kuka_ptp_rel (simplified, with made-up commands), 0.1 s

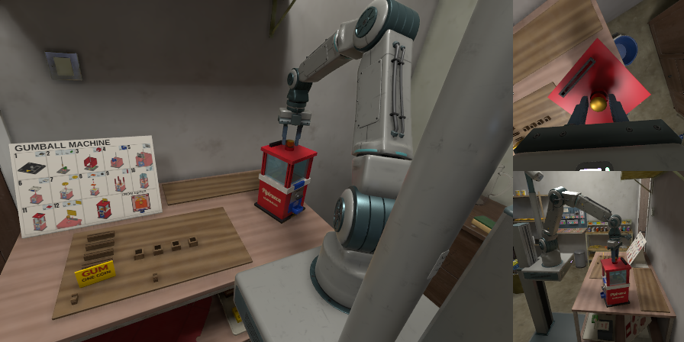R joints 36 29 25 94 -14 60 -163, 562 -158 301, 0 0 -100, -40 -92 0, 38. Torso joints 597. Base. Camera -167 377 615, 78 -43 -45, -44 -89 9

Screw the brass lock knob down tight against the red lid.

PTP_REL {A1 0.07, A2 0.07, A3 0.08, A4 -0.06, A5 -0.04, A6 0.04, A7 -0.55}
GRIP(23.7)
